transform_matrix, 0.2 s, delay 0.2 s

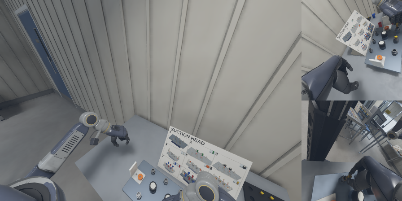R 212 -33 143, -1 2 -100, -57 82 3, 1, tips 15 34 124, 17 55 126, 7 45 63, -10 43 56, -22 42 50. L 423 273 242, 0 0 -100, -50 87 0, 22, tips 15 -21 124, 15 -73 125, 6 -43 74, -10 -40 66, -21 -39 60. Base. Camera 120 24 765, 82 21 -54, 25 -97 0
right matrix: -0.824 -0.566 -0.010 0.212 -0.566 0.824 0.025 -0.033 -0.006 0.026 -1.000 0.143; gripper: 0.001; thumb: 0.015 0.034 0.124; index: 0.017 0.055 0.126; middle: 0.007 0.045 0.063; ring: -0.010 0.043 0.056; little: -0.022 0.042 0.050
left matrix: -0.867 -0.499 0.002 0.423 -0.499 0.867 0.000 0.273 -0.002 -0.002 -1.000 0.242; gripper: 0.022; thumb: 0.015 -0.021 0.124; index: 0.015 -0.073 0.125; middle: 0.006 -0.043 0.074; ring: -0.010 -0.040 0.066; little: -0.021 -0.039 0.060
base: 0.000 0.000 0.000

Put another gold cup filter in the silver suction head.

right matrix: -0.824 -0.566 -0.015 0.212 -0.566 0.824 0.041 -0.033 -0.011 0.042 -0.999 0.134; gripper: 0.000; thumb: 0.019 0.046 0.120; index: 0.019 0.042 0.121; little: -0.022 0.042 0.051
left matrix: -0.867 -0.499 0.003 0.423 -0.499 0.867 0.000 0.273 -0.003 -0.001 -1.000 0.242
